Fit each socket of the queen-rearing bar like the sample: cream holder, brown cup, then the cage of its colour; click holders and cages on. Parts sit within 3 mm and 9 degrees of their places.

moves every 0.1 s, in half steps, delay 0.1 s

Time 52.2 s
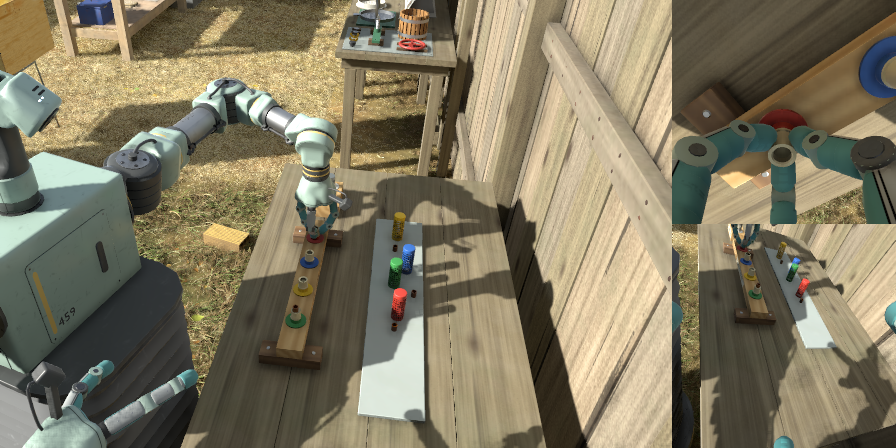C537 R448650354551535579581512442142t500418647i571541647m429541647e378684292 L499701512501600500478500402012t500513645i513493645m488492645e446643559

hold
hold
hold
hold
hold
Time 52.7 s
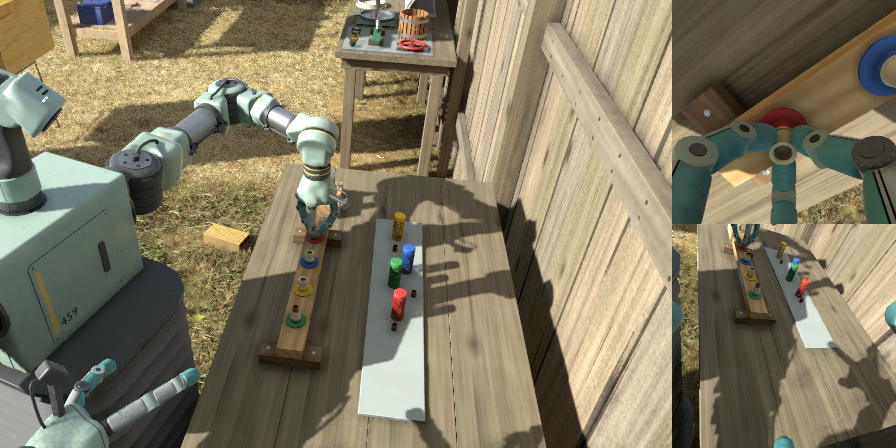C537 R449650355551535579581512442142t500418647i571541647m429541647e378684292 L499700512500600500478500402012t500513646i513493645m487493645e446643559

Lt500489494i486507492m514508492
L498496500t500499500i499500500m501500500
Lt500501500i501499500m499499500
Lt500502500i502499500m498499500
Lt500503499i503498499m497499499
Lt500505500i504497500m496498500
Lt500505500
hold
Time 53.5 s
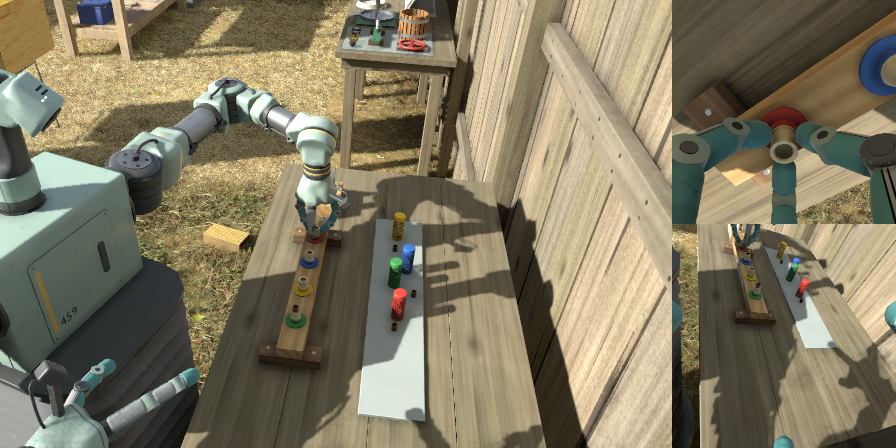C537 R449650355551535579581512442142t500418647i571541647m429541647e378684292 L499700513500600500478500402023t500519646i517490646m483490646e446643559

hold
Li501499501m499499501
L496498498t500501501
hold
Lt500501500
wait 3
L498474500
L504454500t500496500i497502500m503502500
